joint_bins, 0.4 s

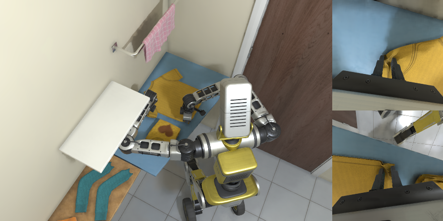R joints 102 -10 -93 91 -78 85 -148, 304 136 14, 0 0 -100, -93 37 0, 19. L joints 83 74 -75 114 -98 98 -93, 405 360 16, 12 13 -98, 75 -67 0, 21. Torso joints 232. Base. Camera -485 447 1554, 49 -11 -86, -23 -97 0

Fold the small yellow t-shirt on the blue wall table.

127 129 128 126 129 129 125 25 128 125 128 126 127 129 129 27 128 128 128 128
